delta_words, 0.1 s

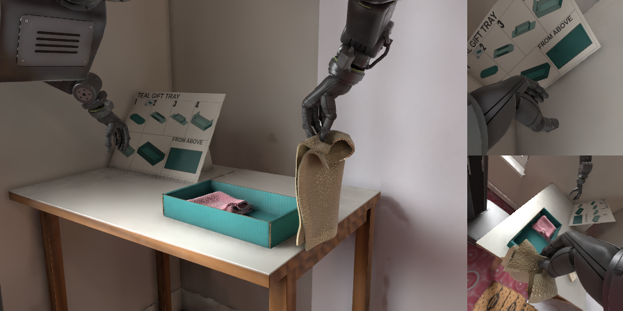R 166 129 782, 11 99 -9, -76 14 64, 1, tips 14 38 102, 18 52 106, 5 52 106, -10 45 102, -23 46 92. L -355 229 1248, -4 100 -7, -50 -9 -86, 43, tips 12 -12 105, 18 -67 105, 3 -68 105, -11 -68 102, -24 -69 92. Base. Camera 1082, 0 20 98, 100 1 0

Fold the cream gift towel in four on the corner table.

R right 0 tipaway 0 close 1t505534474i498473487m500485493r500499500l500500500 L right 0 tipaway 0 open 1t500500500i500500500m500500500r500500500l500500500 B500500500
